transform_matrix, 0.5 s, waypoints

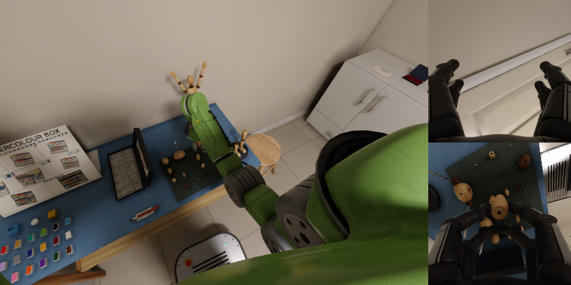R 525 -132 919, 0 1 -100, -96 26 0, 21, tips 18 -18 146, 18 19 146, -18 7 143, -18 -6 142. L 337 524 1740, 28 85 -45, -38 -34 -86, 125, tips 18 70 147, 18 -70 146, -18 -70 147, -18 70 147. Base. Head -23 56. Camera 98 -27 1586, 52 -22 -83, -39 -92 0
right matrix: -0.264 -0.965 -0.001 0.525 -0.965 0.264 0.006 -0.132 -0.005 0.002 -1.000 0.919; gripper: 0.021; thumb: 0.018 -0.018 0.146; index: 0.018 0.019 0.146; middle: -0.018 0.007 0.143; ring: -0.018 -0.006 0.142
left matrix: 0.883 -0.380 0.277 0.337 -0.411 -0.339 0.846 0.524 -0.228 -0.861 -0.455 1.740; gripper: 0.125; thumb: 0.018 0.070 0.147; index: 0.018 -0.070 0.146; middle: -0.018 -0.070 0.147; ring: -0.018 0.070 0.147
base: 0.000 0.000 0.000
head: -0.397 0.974

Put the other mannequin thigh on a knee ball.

right matrix: -0.624 -0.782 0.000 0.528 -0.782 0.624 -0.019 -0.315 0.015 -0.012 -1.000 0.983; gripper: 0.006; thumb: 0.018 -0.006 0.142; index: 0.018 0.003 0.140; middle: -0.018 0.002 0.141; ring: -0.018 -0.001 0.140
left matrix: 0.883 -0.380 0.276 0.338 -0.411 -0.339 0.847 0.524 -0.228 -0.861 -0.455 1.740; gripper: 0.124
